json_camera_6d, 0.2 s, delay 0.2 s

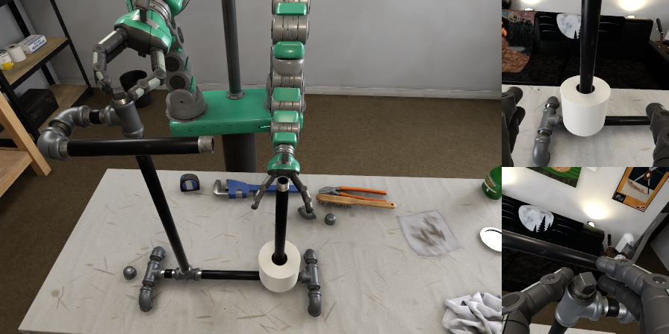R -206 -128 517, -19 89 -41, -93 -30 -21, 24, tips 0 -21 145, 12 20 146, -12 21 147. L 86 106 895, -7 91 -40, -99 -4 9, 126, tips 0 75 146, 12 -74 147, -12 -74 147. Camera 925, -4 -72 -70
{"right": {"position": [-0.206, -0.128, 0.517], "rotation": [0.307, -0.342, -0.888, -0.932, -0.296, -0.208], "gripper": 0.024, "thumb": [0.000, -0.021, 0.145], "index": [0.012, 0.020, 0.146], "middle": [-0.012, 0.021, 0.147]}, "left": {"position": [0.086, 0.106, 0.895], "rotation": [-0.071, -0.403, -0.913, -0.995, -0.039, 0.095], "gripper": 0.126, "thumb": [0.000, 0.075, 0.146], "index": [0.012, -0.074, 0.147], "middle": [-0.012, -0.074, 0.147]}}

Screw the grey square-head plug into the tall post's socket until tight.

{"right": {"position": [-0.208, -0.128, 0.516], "rotation": [0.400, -0.416, -0.817, -0.915, -0.128, -0.382], "gripper": 0.016, "thumb": [0.000, -0.016, 0.145], "index": [0.012, 0.016, 0.147], "middle": [-0.012, 0.016, 0.147]}, "left": {"position": [0.085, 0.106, 0.895], "rotation": [-0.072, -0.402, -0.913, -0.995, -0.039, 0.096], "gripper": 0.126, "thumb": [0.000, 0.075, 0.146], "index": [0.012, -0.074, 0.147], "middle": [-0.012, -0.073, 0.147]}}
